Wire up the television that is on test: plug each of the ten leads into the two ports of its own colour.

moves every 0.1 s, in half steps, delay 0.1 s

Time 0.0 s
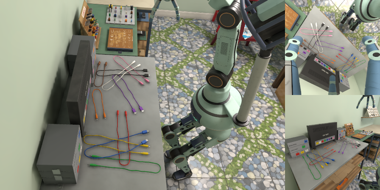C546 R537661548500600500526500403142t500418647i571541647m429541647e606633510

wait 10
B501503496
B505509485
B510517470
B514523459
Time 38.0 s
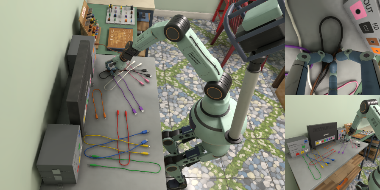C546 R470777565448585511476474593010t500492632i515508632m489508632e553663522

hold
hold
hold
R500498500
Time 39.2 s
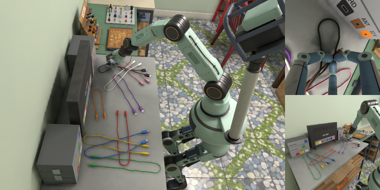C546 R470774580453585523500473596006t500492632i511507631m490507632e552665525

R498512528500516502500
R500514516500508500500
R499510504
R500508500t500502498i498499499m504497497
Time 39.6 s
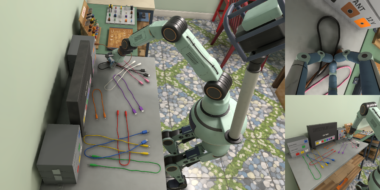C546 R470777584454585527507474596006t500492632i511507631m490507632e551668527

Rt500497499i501500500m500499498
Rt500491500i504502502m495502500
Rt500490500i505503502m493503500
Rt500490501
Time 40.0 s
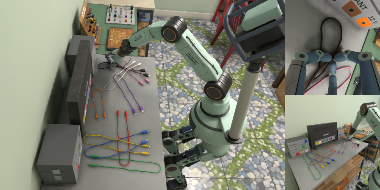C546 R470777584454585527507474596017t500484632i515509632m486508632e551668527

Rt500493501m496502501
Rt500495501
Rt500496501
R500500500
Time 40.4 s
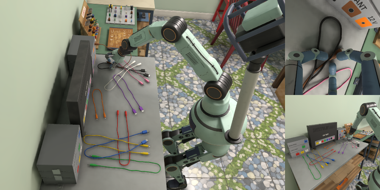C546 R470777584454585527507474596023t500480632i516509632m484510633e551668527

R500494500t500498502
R502484498500496500500
R506472499502488500500t500500501
R519464494502488500500t500503500
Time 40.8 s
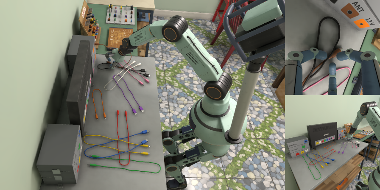C546 R470773584453585525503473596024t500478633i516510632m484510633e552666526

R538462487t500503499
R540472487
R521486493
hold
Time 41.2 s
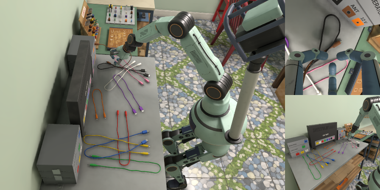C546 R477767581452584524501473596022t500481633i516510632m484510633e558659524

hold
hold
hold
R483506506498512498500t500499500i501500500m499500500
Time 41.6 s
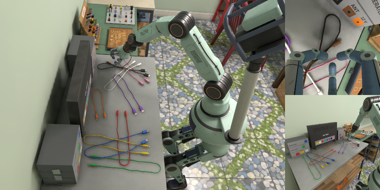C546 R477767581452585524501473596022t500481633i516510632m484510633e558659524

R468512514496524498500
R460512515498528498500
R462512515498530500500
R464512516498530500500
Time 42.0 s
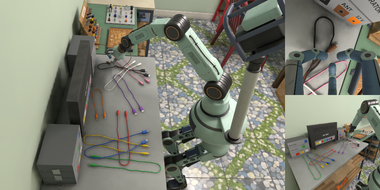C546 R469770585460586531520475595024t500480633i517510632m483510633e552666524

R465514518498528498500
R474522513500518498500
R487528506
R496524501
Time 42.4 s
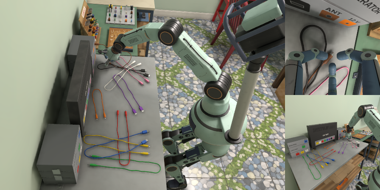C546 R464775588466587536532475591024t500480633i517510632m483510633e546673526

R498518500500500502500
R500510500
hold
hold
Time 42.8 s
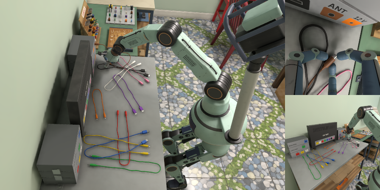C546 R464777587465587536532475591024t500480632i517510632m483510633e546674526

hold
R500492500
R500482502t500499501
R498478504t500500501
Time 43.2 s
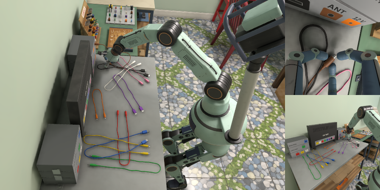C546 R464775588465587536532475591024t500480632i517510632m483510633e546673526

R497484506
R497492510
R495502511
R497512508
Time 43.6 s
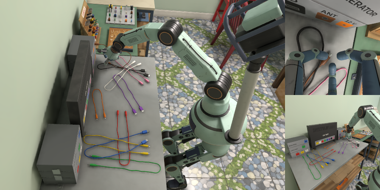C546 R463773589465587536532475591024t500480633i517510632m483510633e546673527

R500518502
R500518500
R500516500
R500510500
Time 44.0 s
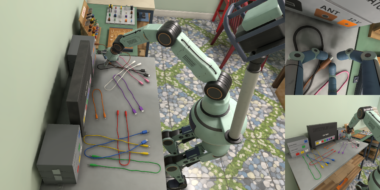C546 R463777590465587536532475591024t500480633i517510632m483510633e545675527

hold
Rt500499500
hold
hold
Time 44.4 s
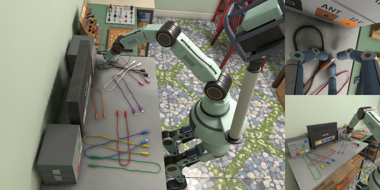C546 R463777590465587536532475591023t500481632i517510632m483510633e545675527

R504502501
R508502499t500504501i496498500m505498500
hold
Rt500504500i496498500
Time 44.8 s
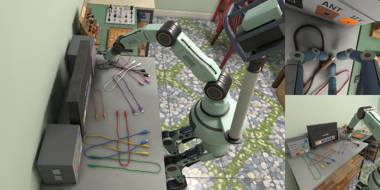C546 R464777589465587536532475591018t500483633i515508633m485509633e546675527

Rt500504500i496498500m505497500
Rt500499500i496498500m500499500
Ri496498500
Ri496497500
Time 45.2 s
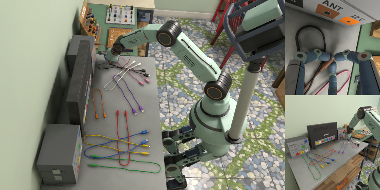C546 R464777589465587536532475591014t500484632i511506633m487508634e546675527

Rt500502499i498499498m505497497
Rt500506497i494496494m510495494
Rt500507496i493496493m511494493
hold
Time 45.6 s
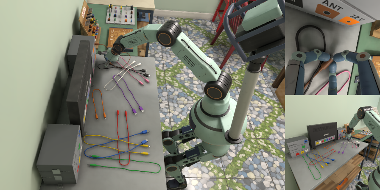C546 R464777589465587536532475591009t500485632i509505631m490508632e546675527

Rt500507497i493496495
hold
R500494500t500507496
R500490502500498500500t500507496i493496495m507493495
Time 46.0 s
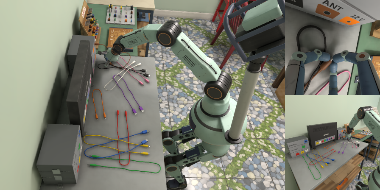C546 R464776589465587536532475591008t500485632i508505631m492507631e546675527

R493488505502488500500t500508496i492496495
R485488510502478500500m508493494
R480492512502474502500t500508495i492495494
R478496511500470502500t500509494i491495493m509492493
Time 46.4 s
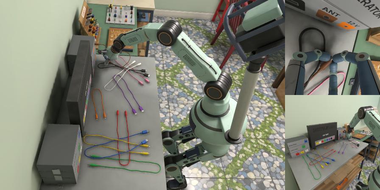C546 R461774591460586532519474595007t500486633i508505631m492507631e546675529

R478500513500468502500
R478502513502470502500
R478504511502472502500
R483506510502474502500t500510494i490494492m510492492
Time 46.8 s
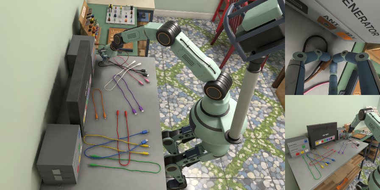C546 R456775593452585522498474597007t500486633i508505631m492507632e546679534

R487510506502482502500
R494512503500490500500
R498508502t500509495i492496495m509491493
Rt500505498i494498497m506493496
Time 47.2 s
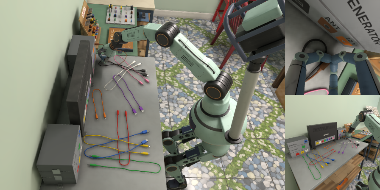C546 R454776594450584518489473596000t500491630i505501629m495506630e545682536

Rt500501503i499501504m500497503
Rt500502503i498501503m500496503
Rt500493502i509507502m491502502
R500506500t500491500i510508500m488503500
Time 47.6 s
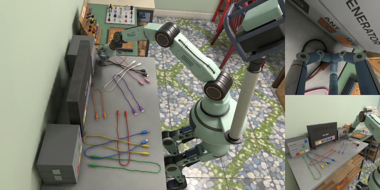C546 R454776594449584518489473596002t500490633i507503633m495507633e545682536

R500500500t500491500m486504500
R502492498t500495500m487503501
R504484499m494501501
R521482497500498500500m500499500
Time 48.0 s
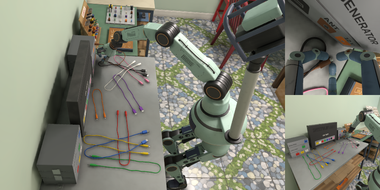C546 R454774594450585518489474596023t500481633i516510632m481510632e546681535

R537482493
R548482490500498498500m503499500
R548484490500496498500
R546486490i501500501
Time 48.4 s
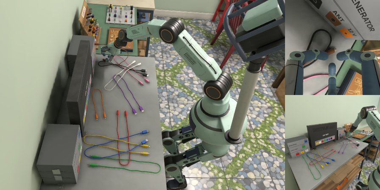C546 R463770592450585517487473595022t500481633i516510632m483509633e551672533

R543486491498498500500
R527490495
hold
hold
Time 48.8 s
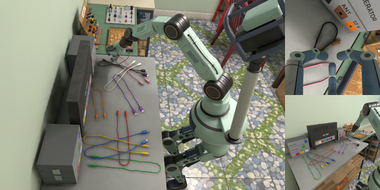C546 R469768591449585516486474595022t500481633i517510633m484509633e554667532

hold
hold
R479506477500486500500
R455510456500474500500
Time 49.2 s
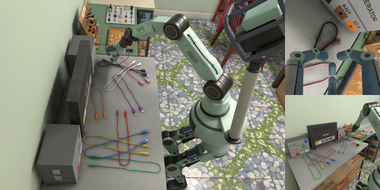C546 R468769589449585514482474595022t500481633i517510633m484509633e553668532

R444512449500470500500
R450514451500472500500
R464524465500482500500
R480534481
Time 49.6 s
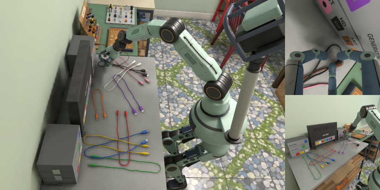C546 R457772578447585504465474590022t500481633i517510633m484509633e548674531

R493530493
R500522498
Rm499500500
hold
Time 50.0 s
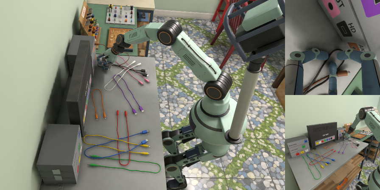C546 R456777577447585504464473590021t500481633i517510633m486510632e547676531

hold
R500506502m496500502
hold
hold
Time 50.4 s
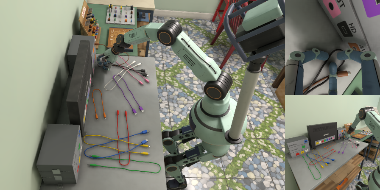C546 R456777577447585504464473590021t500481633i517510633m486510632e547676531

Rm495500502
hold
Rt500505500i495497500m501497502
Rm502497501
